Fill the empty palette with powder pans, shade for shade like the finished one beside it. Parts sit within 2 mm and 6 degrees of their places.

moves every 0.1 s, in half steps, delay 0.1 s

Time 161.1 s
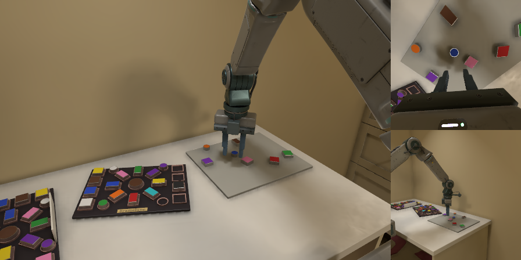C526 R533605425500600500598500478035e542486363

R606500528500478500500
R604500527501478501500
R604504527503478500500
R602506527501480499500
R586510522500482500500
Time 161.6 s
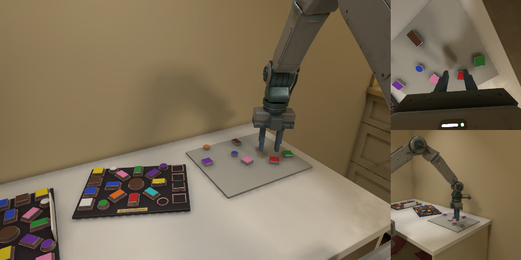C526 R561606432500600500600500498035e560487368

R568514518500484500500
R544512510500488500500
R523506506
R510504502500498500500
hold
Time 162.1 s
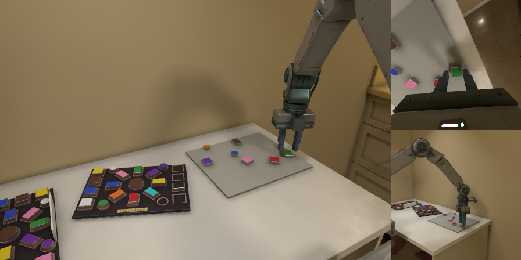C526 R572609435500600500600500507035e567490371

hold
hold
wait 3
R501506499
R501514499
R501516499
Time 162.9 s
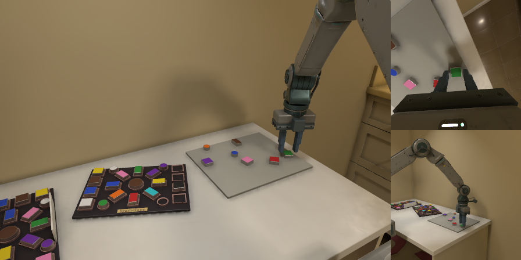C526 R572610434500600500600500507035e567491371

R500512500
R500506500
hold
hold
R501502499500500500487
hold
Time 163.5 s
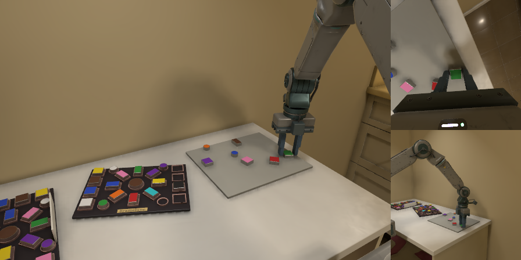C526 R572612435500600500600500507035e567492372

hold
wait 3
R500484500
R497468497
R482462490
R462468478
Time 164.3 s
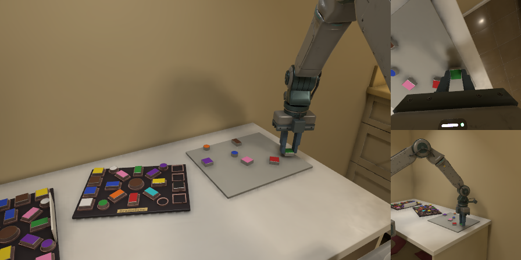C526 R572608434500600500600500507027e566488370

R440480464
R421490451499498499500
R410496445
R406498441
R406500441
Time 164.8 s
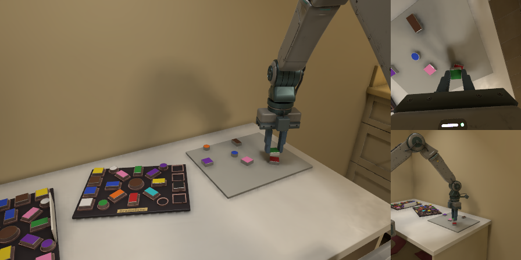C526 R553604423500600500600500508027e555481362

R406500441
R405500440
R403500441
R406500441
R406500441500498500500
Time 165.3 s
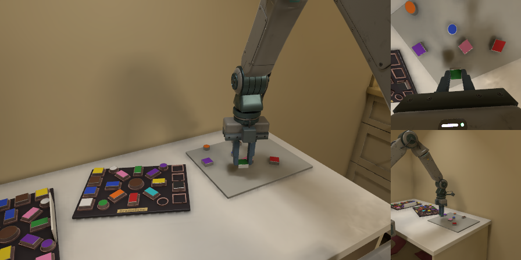C526 R527604407500600500600500508027e540477354

R406500441
R406500441
R404504442
R409506444
R421510451
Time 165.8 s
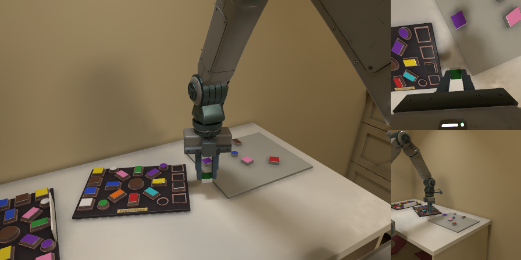C526 R502605392500600500600500509027e526476344

R438512463
R461510477
R479506487
hold
R499502499
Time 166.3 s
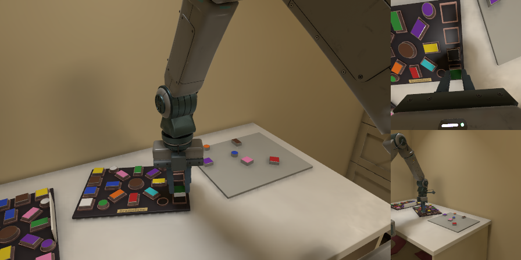C526 R490607384500600500600500509027e520478341

hold
R500500500
hold
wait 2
R501510501
R501518501500498500500
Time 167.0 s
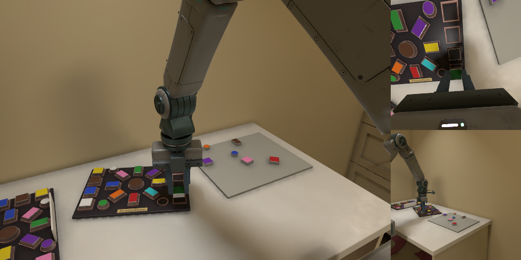C526 R490608384500600500600500509027e520479342

R501520501
R500516500
R500512500
R500510500
hold
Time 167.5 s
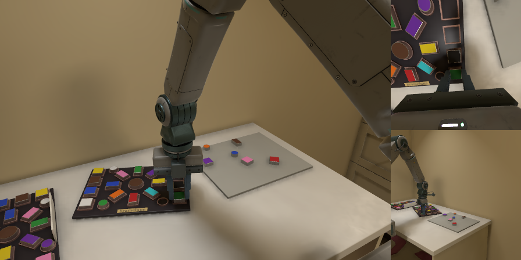C526 R490612385500600500600500510027e519481344

hold
R500502500499500499510
R500502500499500499508
R500500500
hold
